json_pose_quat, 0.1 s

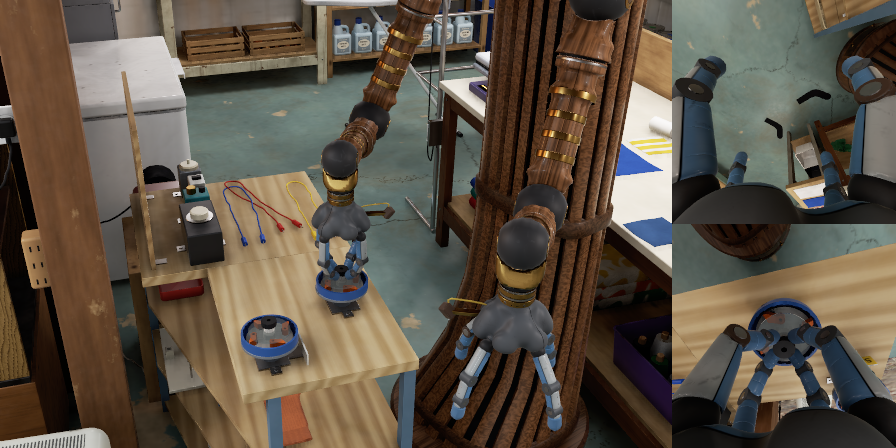R 528 -27 97, -1 0 -100, 97 26 -1, 24, tips 0 -22 178, 22 -1 179, 0 22 179, -22 0 178. L 586 542 178, 0 0 -100, 0 -100 0, 195, tips 0 110 179, 110 0 179, 0 -110 179, -110 0 179. Base. Camera 1429 1243 1089, -50 -72 -49, -82 58 -1
{"right": {"position": [0.528, -0.027, 0.097], "rotation": [0.003, -0.609, -0.793, 0.002], "gripper": 0.024, "thumb": [0.000, -0.022, 0.178], "index": [0.022, -0.001, 0.179], "middle": [0.000, 0.022, 0.179], "ring": [-0.022, 0.000, 0.178]}, "left": {"position": [0.586, 0.542, 0.178], "rotation": [0.001, 1.000, 0.000, -0.001], "gripper": 0.195, "thumb": [0.000, 0.110, 0.179], "index": [0.110, 0.000, 0.179], "middle": [0.000, -0.110, 0.179], "ring": [-0.110, 0.000, 0.179]}, "base": [0.000, 0.000, 0.000]}

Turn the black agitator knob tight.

{"right": {"position": [0.529, -0.026, 0.097], "rotation": [-0.001, -0.686, -0.728, 0.002], "gripper": 0.010, "thumb": [0.000, 0.000, 0.165], "index": [-0.013, 0.001, 0.157], "middle": [0.000, -0.012, 0.156], "ring": [0.010, 0.001, 0.157]}}
